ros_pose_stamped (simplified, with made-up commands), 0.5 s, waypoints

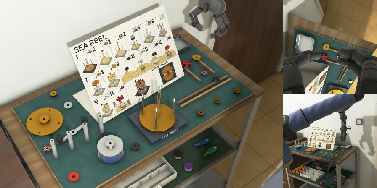R 732 -448 148, 0 0 -100, -99 -10 0, 46, tips 0 -35 160, 15 34 160, -15 34 160. Base. Camera 54 594 1039, 49 -49 -72, -70 -72 1
pose: {position: {x: 0.7325, y: -0.4483, z: 0.1476}, orientation: {x: 0.743, y: -0.670, z: 0.001, w: 0.002}}
gripper: {position: 0.0463}
thumb: {thumb_x: 0.0000, thumb_y: -0.0353, thumb_z: 0.1605}
index: {index_x: 0.0152, index_y: 0.0335, index_z: 0.1601}
middle: {middle_x: -0.0152, middle_y: 0.0335, middle_z: 0.1601}
base: {forward: 0.0000, left: 0.0000, turn_left: 0.000}

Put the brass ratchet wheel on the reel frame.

pose: {position: {x: 0.7437, y: -0.4311, z: 0.1108}, orientation: {x: 0.910, y: -0.415, z: 0.002, w: 0.002}}
gripper: {position: 0.0482}
thumb: {thumb_x: 0.0000, thumb_y: -0.0363, thumb_z: 0.1585}
index: {index_x: 0.0152, index_y: 0.0349, index_z: 0.1597}
middle: {middle_x: -0.0152, middle_y: 0.0349, middle_z: 0.1598}
base: {forward: 0.0000, left: 0.0001, turn_left: 0.000}
